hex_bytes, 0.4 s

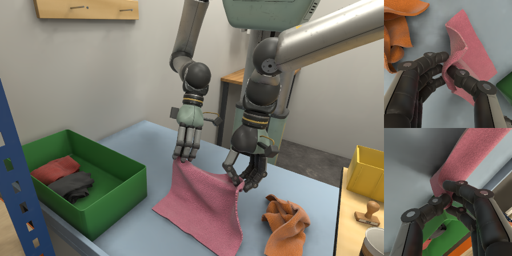R -7 369 570, -14 89 -43, 22 -39 -89, 1, tips 0 -5 142, 23 1 143, 0 14 148, -23 2 143. L 139 371 468, -12 97 -19, -97 -15 -18, 5, tips 0 7 142, 23 -8 145, 0 -15 147, -23 -8 145. Base. Camera 506, 2 44 90, 100 -5 0

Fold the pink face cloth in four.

9066DA85984783381DFFF8008008008008008008008008008008008007047048A48347B17FCFFF800800800800800800800800800800800800800800800
